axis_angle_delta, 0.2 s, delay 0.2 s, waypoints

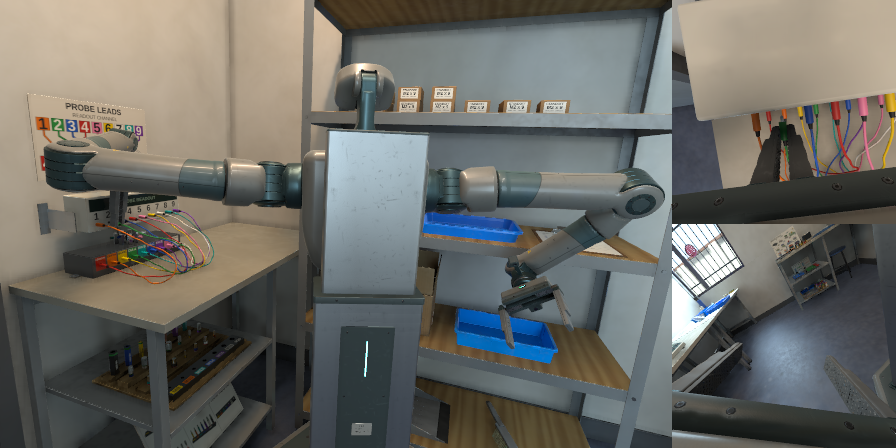R -119 -427 820, -89 31 -33, 45 66 -60, 128. L 288 751 978, 7 16 -98, 92 -40 0, 11. Base. Camera -889 128 1235, 98 -7 -20, -6 -100 4

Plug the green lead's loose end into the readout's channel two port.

right position: 0.1 0.0 0.0; rotation: 0.94 0.34 0.01 0.1
left position: 0.4 0.6 0.2; gripper: 0.0
base: 0.0 0.0 0.0
